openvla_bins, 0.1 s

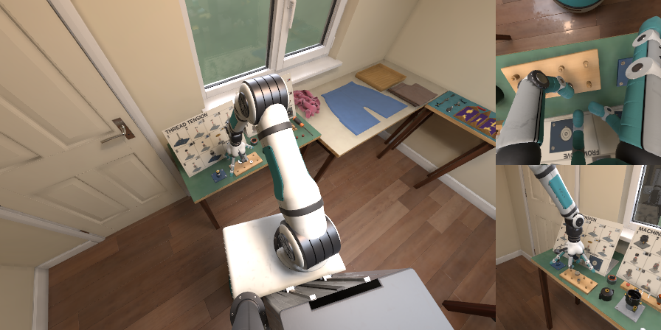R -63 -33 1021, -1 55 83, -86 -43 28, 32, tips 0 -24 133, 111 -36 131, 14 20 133, -14 20 133, -112 -37 129. Camera 906, 0 -55 -84

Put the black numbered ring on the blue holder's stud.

134 128 135 128 127 125 52 128 128 128 128 128 128 128 128 128 128 128 128 128 128 128
